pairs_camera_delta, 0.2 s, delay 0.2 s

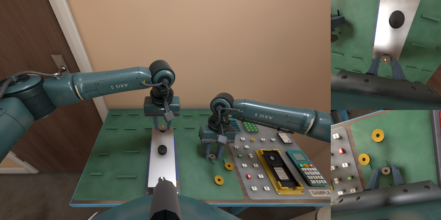R 177 169 533, 0 90 43, -100 0 -1, 32. L -10 58 521, 0 73 68, -100 0 0, 32. Base. Head 0 43. Camera 503, 0 -73 -68

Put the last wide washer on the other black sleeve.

R: position x=+0 y=+0 z=+0 grip=-14 | L: position x=+0 y=+0 z=+0 | base forward=+0 left=+0 turn_left=+0.0
